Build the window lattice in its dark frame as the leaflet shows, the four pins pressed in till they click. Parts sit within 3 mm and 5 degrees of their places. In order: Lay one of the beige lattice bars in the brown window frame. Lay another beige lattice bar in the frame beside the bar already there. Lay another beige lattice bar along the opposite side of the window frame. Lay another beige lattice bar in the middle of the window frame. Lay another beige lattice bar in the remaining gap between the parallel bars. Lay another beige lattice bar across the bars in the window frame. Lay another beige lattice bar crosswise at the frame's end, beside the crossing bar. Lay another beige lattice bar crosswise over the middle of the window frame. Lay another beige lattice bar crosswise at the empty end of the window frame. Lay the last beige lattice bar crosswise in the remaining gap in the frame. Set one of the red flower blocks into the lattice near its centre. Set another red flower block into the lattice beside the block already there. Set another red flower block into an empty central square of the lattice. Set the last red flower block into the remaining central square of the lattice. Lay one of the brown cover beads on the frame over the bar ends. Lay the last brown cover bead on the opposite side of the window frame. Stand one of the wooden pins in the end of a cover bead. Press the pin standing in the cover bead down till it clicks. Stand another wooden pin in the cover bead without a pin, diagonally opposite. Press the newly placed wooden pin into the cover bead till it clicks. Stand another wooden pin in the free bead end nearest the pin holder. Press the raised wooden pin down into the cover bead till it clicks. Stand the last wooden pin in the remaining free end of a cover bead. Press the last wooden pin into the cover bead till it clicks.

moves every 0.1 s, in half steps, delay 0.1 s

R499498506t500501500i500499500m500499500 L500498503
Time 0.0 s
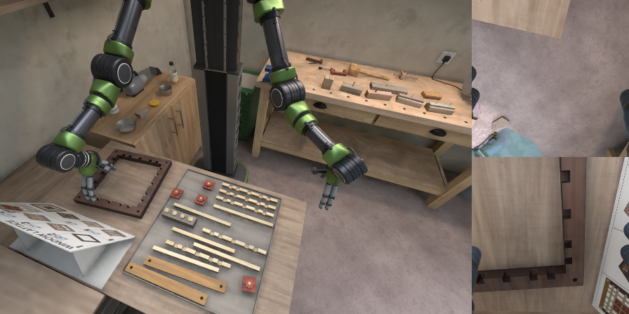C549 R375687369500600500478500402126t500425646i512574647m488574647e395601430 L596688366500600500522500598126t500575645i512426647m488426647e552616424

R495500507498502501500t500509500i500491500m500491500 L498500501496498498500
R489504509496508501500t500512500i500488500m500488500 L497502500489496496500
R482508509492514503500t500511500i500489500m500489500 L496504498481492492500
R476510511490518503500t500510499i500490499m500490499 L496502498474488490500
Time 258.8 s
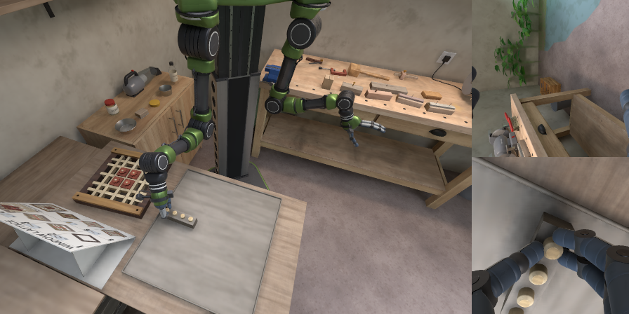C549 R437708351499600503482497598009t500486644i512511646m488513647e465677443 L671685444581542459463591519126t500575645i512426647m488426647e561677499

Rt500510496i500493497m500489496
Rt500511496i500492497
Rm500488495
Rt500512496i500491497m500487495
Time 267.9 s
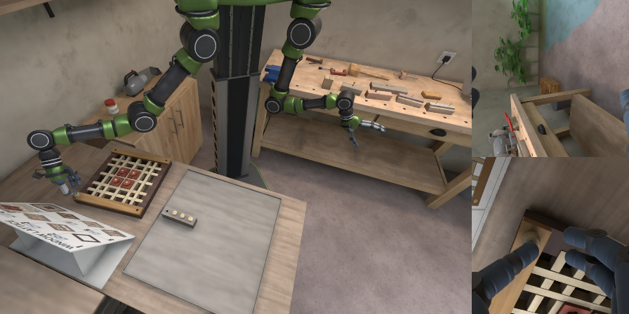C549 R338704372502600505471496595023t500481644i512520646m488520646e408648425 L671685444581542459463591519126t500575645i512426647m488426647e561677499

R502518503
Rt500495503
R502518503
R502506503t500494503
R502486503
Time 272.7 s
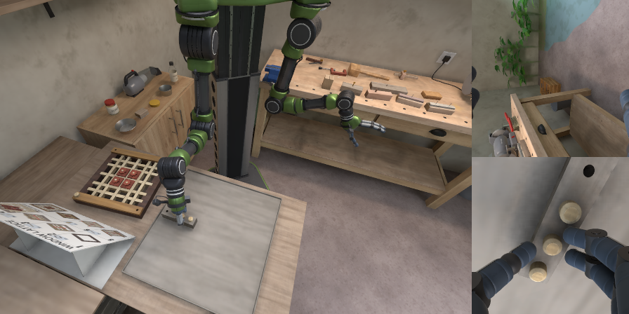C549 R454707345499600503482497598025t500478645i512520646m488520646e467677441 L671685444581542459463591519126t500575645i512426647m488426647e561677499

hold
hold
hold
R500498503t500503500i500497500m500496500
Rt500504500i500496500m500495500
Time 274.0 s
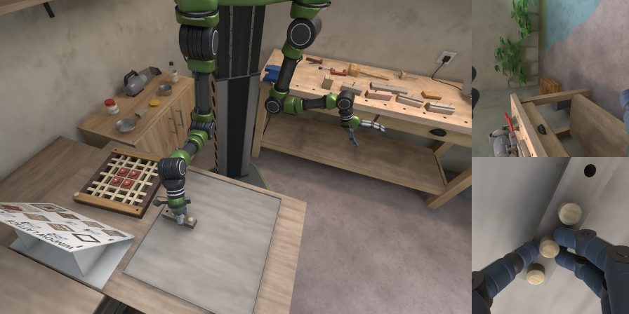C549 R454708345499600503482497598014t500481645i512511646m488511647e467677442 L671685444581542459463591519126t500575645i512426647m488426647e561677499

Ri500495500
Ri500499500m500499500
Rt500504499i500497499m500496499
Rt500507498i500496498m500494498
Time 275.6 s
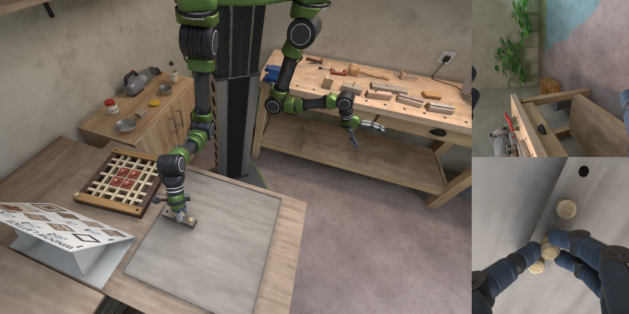C549 R454702345499600503482497598008t500484644i512507646m488510646e467676441 L671685444581542459463591519126t500575645i512426647m488426647e561677499

R468446573502496499500
R458466602502494499500t500511495i500491496m500489495
R453482615t500512495m500488495
R450494621500496500500
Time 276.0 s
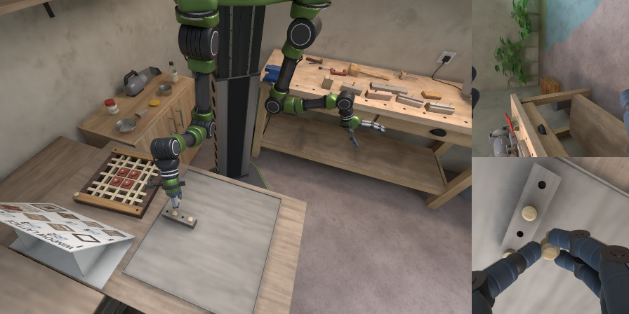C549 R448694357500600503480497598007t500484644i512507646m488510646e467677445 L671685444581542459463591519126t500575645i512426647m488426647e561677499

R450500621501496502500
R451500619501494502500
R451500619503494500500
R450500621503494500500
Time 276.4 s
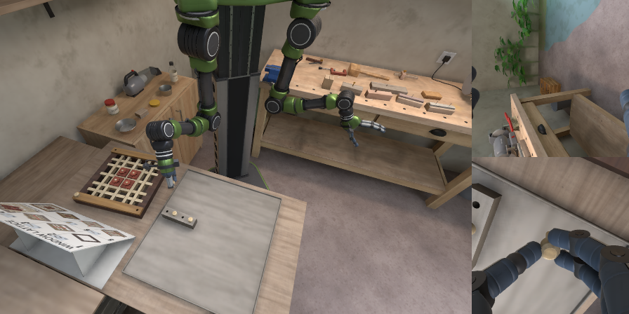C549 R439693378499600502477498597007t500484644i512507646m488510646e472677459 L671685444581542459463591519126t500575645i512426647m488426647e561677499

R450500621
R450500621501494502500
R450500618
R451504612503494500500
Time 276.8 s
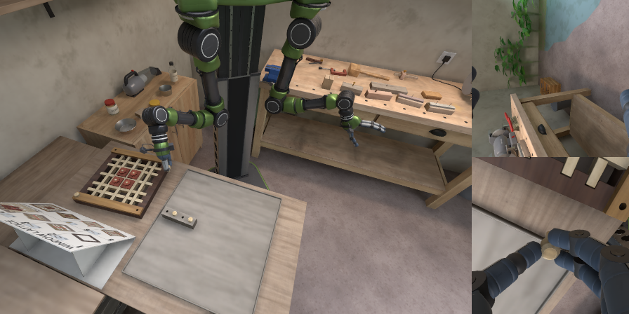C549 R431693399499600502474497596007t500484644i512507646m488510646e481676467 L671685444581542459463591519126t500575645i512426647m488426647e561677499

R455508604
R463520585503496500500
R472530565
R482532539
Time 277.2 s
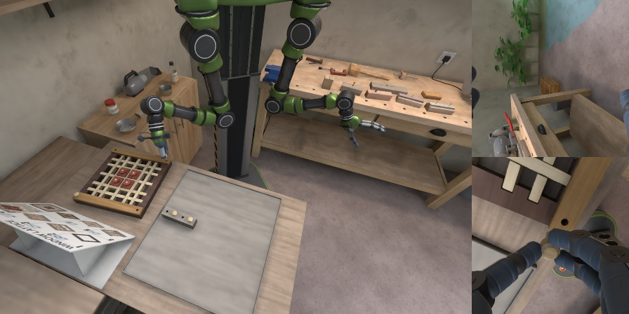C549 R423695416499600503471497596007t500484644i512507646m488510646e489675465 L671685444581542459463591519126t500575645i512426647m488426647e561677499

R490526520
hold
hold
R498502501
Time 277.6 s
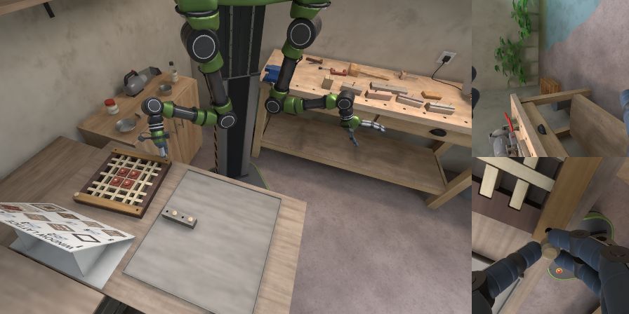C549 R422699419499600503471497596007t500484644i512507646m488510646e492675463 L671685444581542459463591519126t500575645i512426647m488426647e561677499

hold
Rt500511496m500487494
hold
hold
R498500501500500497500
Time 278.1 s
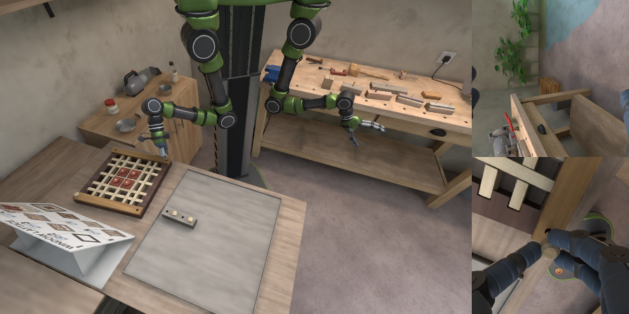C549 R422699419499600504471496596007t500484644i512507646m488510646e492675464 L671685444581542459463591519126t500575645i512426647m488426647e561677499

R498502501502498493500
R498506501502498493500
R498510501
R498512501
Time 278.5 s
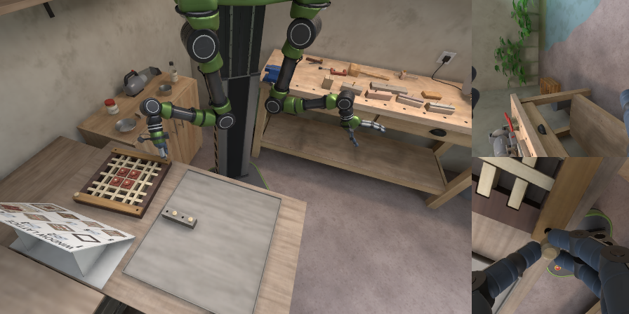C549 R422700419502600505470496595007t500484644i512507646m488510646e490675463 L671685444581542459463591519126t500575645i512426647m488426647e561677499

R500512500
R500512500
R500512500
R500512500
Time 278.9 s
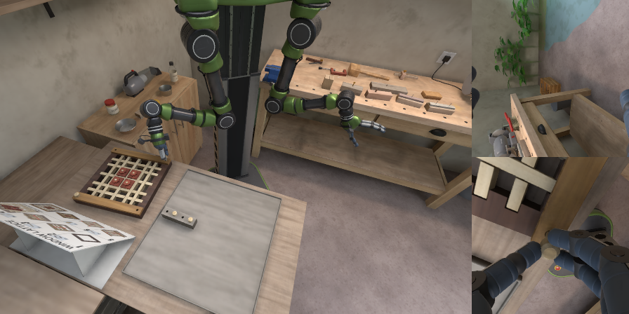C549 R421702419502600505470496595007t500484644i512507646m488510646e490675463 L671685444581542459463591519126t500575645i512426647m488426647e561677499

R500512500
R498514501
R498516501
R500518503
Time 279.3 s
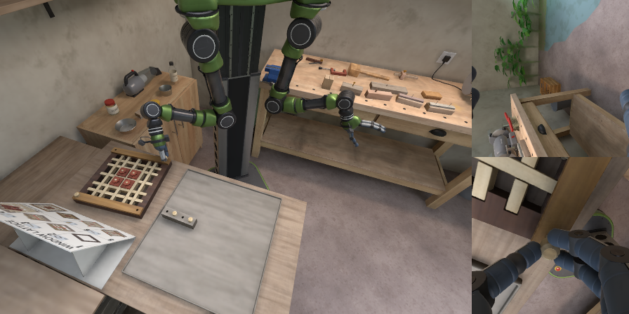C549 R421704419502600505470496595007t500484644i512506646m488510646e491675463 L671685444581542459463591519126t500575645i512426647m488426647e561677499

R500516503
R500514503
Ri500493497
R498498501
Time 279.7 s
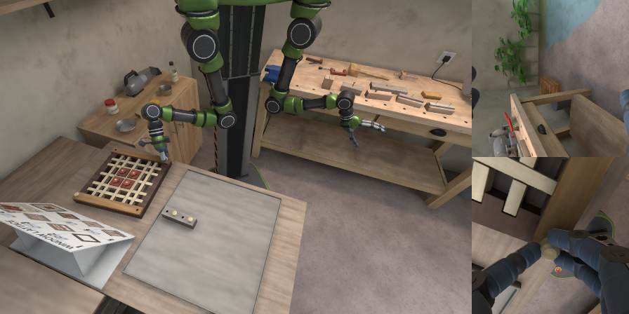C549 R421706419502600504470496595007t500484644i512506645m488510646e492675464 L671685444581542459463591519126t500575645i512426647m488426647e561677499

hold
hold
hold
hold
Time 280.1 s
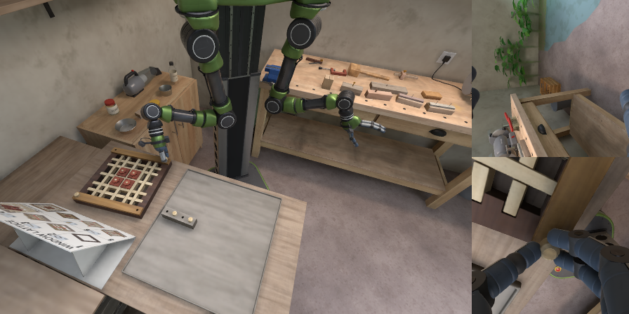C549 R421705419502600505470496595007t500484644i512506645m488510646e491675463 L671685444581542459463591519126t500575645i512426647m488426647e561677499

hold
Rt500507498i500496499m500492497
Rt500501500i500499500m500499500
Rt500499500i500501500m500501500
R501500502t500498500i500503500m500502500
Rt500497500i500504500m500503500
Rt500495500i500508500m500508500
Rt500494500i500513500m500509500
Rt500497500m500507500
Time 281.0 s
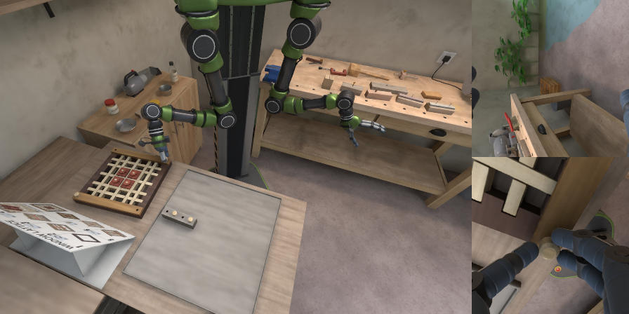C549 R421705419502600505470496595015t500480645i512511646m488514646e492675464 L671685444581542459463591519126t500575645i512426647m488426647e561677499

Rt500501501i500507501m500503500
hold
R498498501
R498492501i500499500
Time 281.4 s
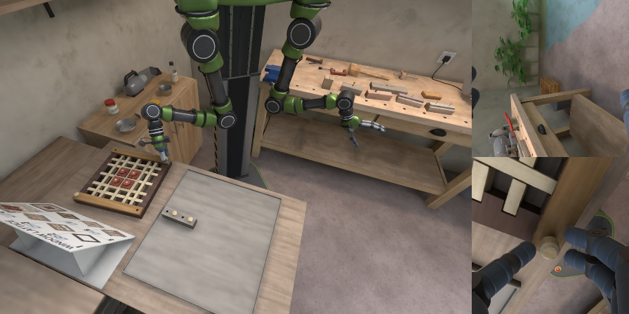C549 R422705419502600505470496595026t500478646i512521647m488520646e492675464 L671685444581542459463591519126t500575645i512426647m488426647e561677499

R498484501
R500476500
R498474507
R493478523
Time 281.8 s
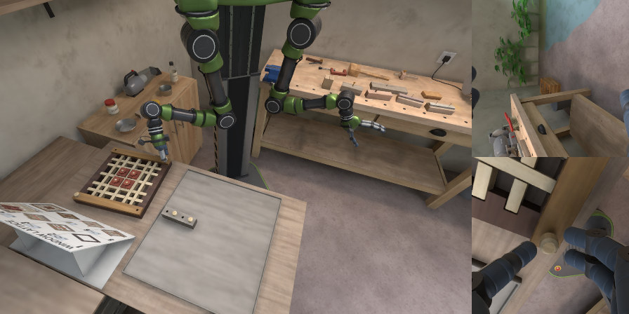C549 R421703419502600505470496595025t500479646i512520647m488520646e491675463 L671685444581542459463591519126t500575645i512426647m488426647e561677499

R490488536
R492502529
R497512515
R499520506
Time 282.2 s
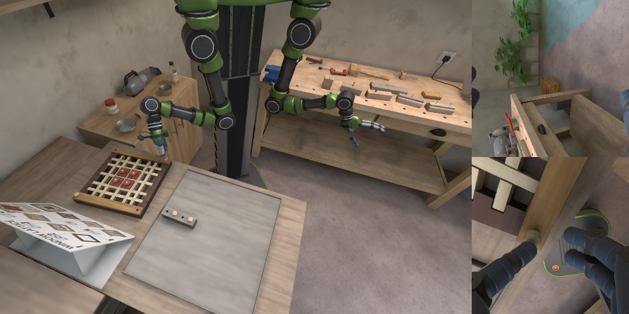C549 R420701423502600504470496595025t500479646i512520647m488520646e491675461 L671685444581542459463591519126t500575645i512426647m488426647e561677499

R498524501
R500530503
R500532503t500497501
hold
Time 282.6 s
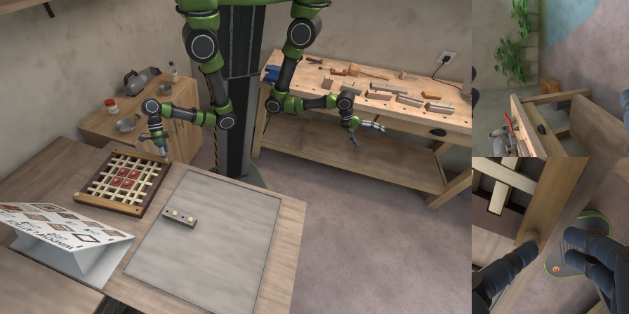C549 R420704424502600504470497595023t500480645i512520647m488520646e492675461 L672685444581542459463591519126t500575645i512426647m488426647e561677499

hold
Rt500497502
Rt500496502
hold
R498508501t500496503
R498490501t500495503
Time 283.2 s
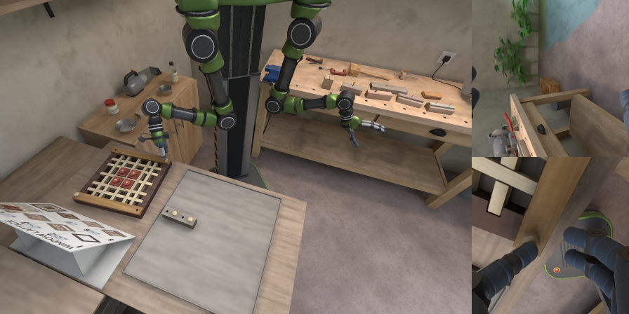C549 R420704424501600503470498595024t500480644i512520647m488520646e492675461 L672685444581542459463591519126t500575645i512426647m488426647e561677499

R503472490
R511462466500502503500
R522462437495504507500t500501499
R533476409490504510500t500503499
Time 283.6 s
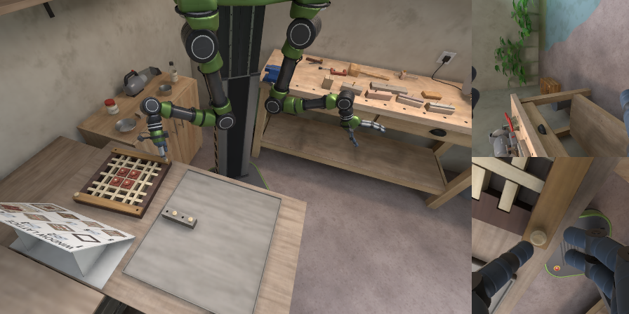C549 R421700420501600504471497596028t500475647i512520647m488520646e491675462 L671685444581542459463591519126t500575645i512426647m488426647e561677499

R539488391487504510500
R542496381486504508500
R541498377487506505500
R539500375488506501500
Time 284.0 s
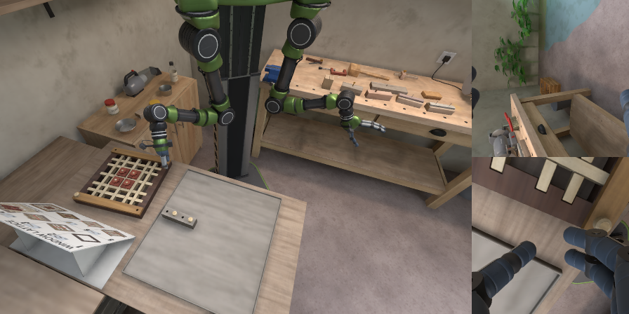C549 R428697402495600498473501596025t500478646i512520647m488520646e488675469 L671685444581542459463591519126t500575645i512426647m488426647e561677499

R539500375492506499500
R541500374495506497500
R541500374499506496500
R541498374501504494500
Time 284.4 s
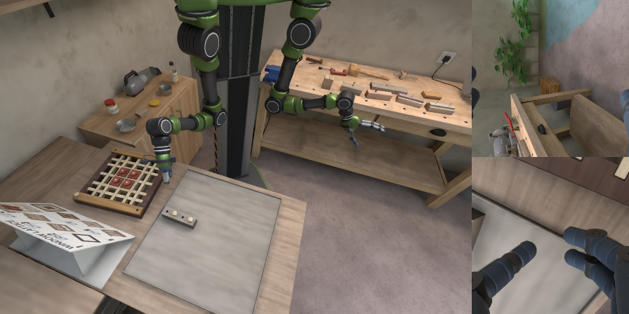C549 R435698380496600495477504597025t500478646i512520647m488520646e478676467 L671685444581542459463591519126t500575645i512426647m488426647e561677499

R539498375505504493500
R537500382509504495500
R533504393509506495500
R527514415508504497500
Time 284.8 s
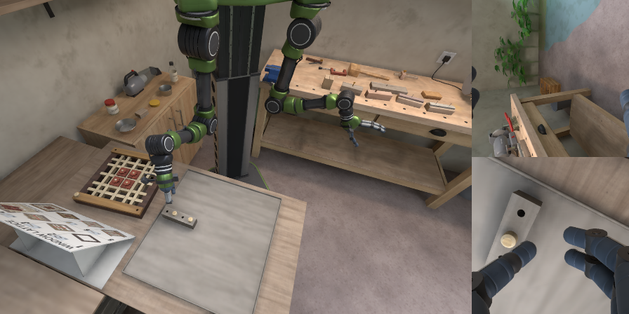C549 R442698358498600500480500598025t500478646i512520647m488520646e468678452 L671685444581542459463591519126t500575645i512426647m488426647e561677499

R520520438506504498500
R513522467
R505518486
hold
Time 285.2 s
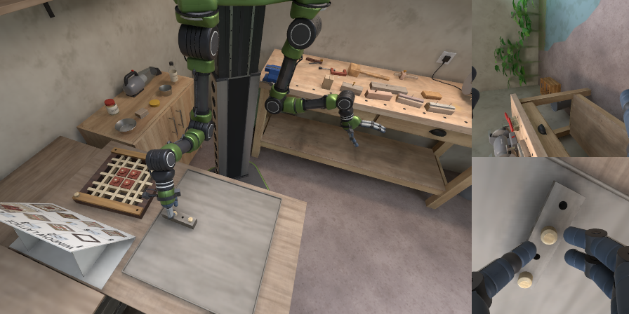C549 R445701348499600504482496598025t500478646i512520647m488520646e465676441 L671685444581542459463591519126t500575645i512426647m488426647e561677499

R500504500
hold
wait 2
R500504503
R501510502
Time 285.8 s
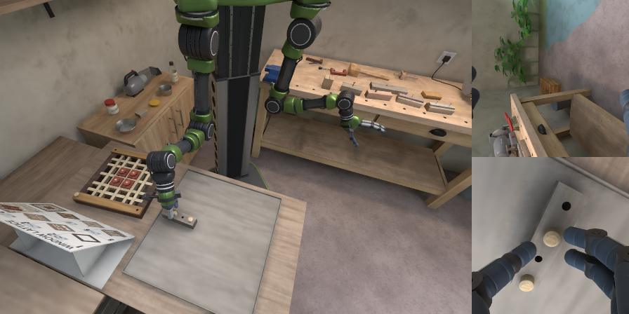C549 R445702348499600503482497598025t500478646i512520647m488520646e465676441 L671685444581542459463591519126t500575645i512426647m488426647e561677499

R501518502
R501522502
R500520503
R500518503
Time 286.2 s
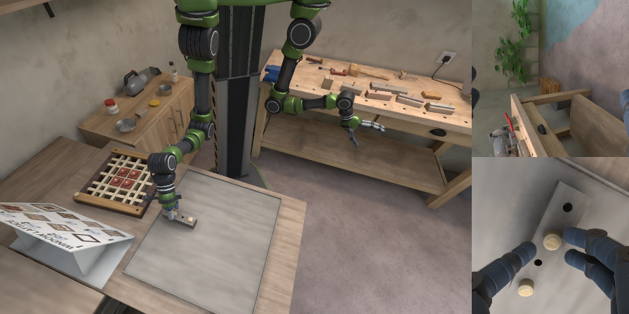C549 R446705348499600503482497598025t500478646i512520647m488520646e465677442 L671685444581542459463591519126t500575645i512426647m488426647e561677499

hold
R498506501
hold
hold
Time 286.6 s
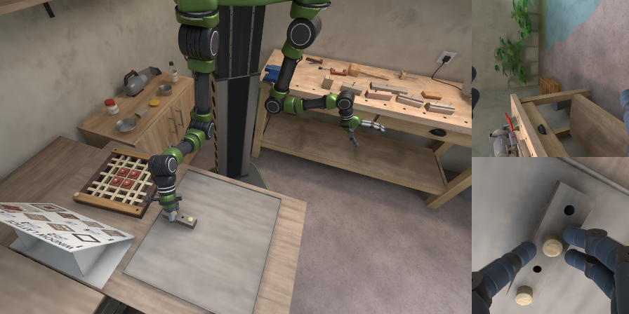C549 R445708348499600503482497598025t500478646i512520647m488520646e466677442 L671685444581542459463591519126t500575645i512426647m488426647e561677499

hold
Rt500506499i500496500m500496500
Ri500495500m500495500
Rt500506500i500495500
Rt500499500i500495500m500495500
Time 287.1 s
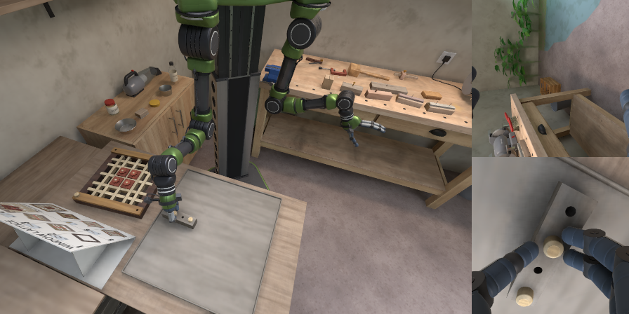C549 R445708348499600503482497598019t500482646i512518647m488518647e466677442 L671685444581542459463591519126t500575645i512426647m488426647e561677499

R501500502i500495500m500495500
Ri500495500m500499500
Ri500494500m500501500
Rt500503499i500499499m500498499
